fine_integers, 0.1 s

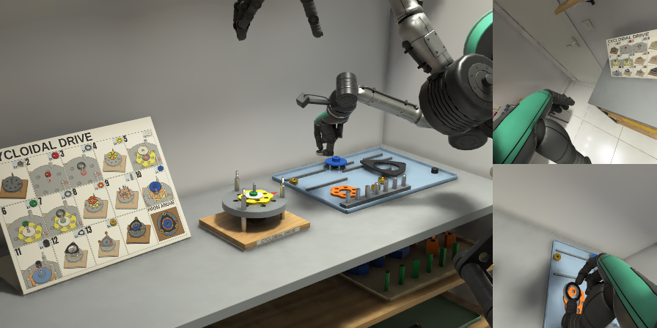R 378 -463 938, 0 -1 -100, 19 -98 1, 16, tips 17 25 107, 17 66 108, 6 45 63, -10 43 56, -22 42 51. L 540 188 1366, 0 1 -100, -100 0 0, 96, tips 15 12 123, 21 -106 124, 4 -106 125, -13 -107 122, -28 -104 102. Base. Camera 624 1385 1572, -2 -94 -34, -100 3 0
37819,-46264,93798,31197,3021,13,1560,1748,2526,10698,1726,6645,10803,641,4526,6279,-1005,4316,5581,-2173,4165,5067,54019,18771,136557,-22189,22183,74,9600,1511,1202,12308,2107,-10567,12423,399,-10621,12530,-1252,-10690,12154,-2812,-10440,10220,0,0,0

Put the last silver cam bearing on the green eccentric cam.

42144,-42880,93963,30879,5323,155,38,1727,2908,10499,1828,6054,10567,644,4449,6329,-1018,4344,5564,-2133,4165,5064,54019,18783,136555,-22194,22191,68,9600,1511,1202,12308,2107,-10567,12423,399,-10621,12530,-1252,-10690,12154,-2812,-10440,10220,1,-5,3
